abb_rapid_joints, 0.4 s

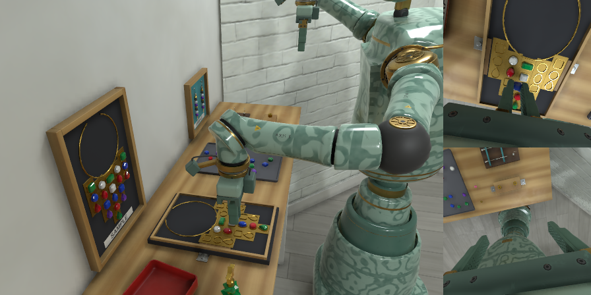R joints 126 32 -79 117 -101 126 -134, 333 -100 301, 0 0 -100, 0 -100 0, 110. L joints 75 80 -71 92 120 -106 46, 434 512 53, -1 0 -100, 1 -100 0, 14. Torso joints 323. Base. Camera 301 1080 558, 23 -84 -49, -97 -25 -4
T_ROB_R: MoveAbsJ [125.5,31.5,-78.8,116.7,-100.8,125.7,-133.5], vmax, fine, tool0;
T_ROB_R: g_MoveTo 110.0;
T_ROB_L: MoveAbsJ [75.5,79.5,-71.5,92.0,119.8,-106.0,46.3], vmax, fine, tool0;
T_ROB_L: g_MoveTo 13.7;
Set_torso [322.9];
Set_base [0.0,0.0,0.0];

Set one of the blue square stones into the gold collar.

T_ROB_L: MoveAbsJ [73.3,81.7,-71.5,91.2,118.2,-102.5,40.4], vmax, fine, tool0;
T_ROB_L: g_MoveTo 7.0;
Set_base [0.0,0.2,0.0];
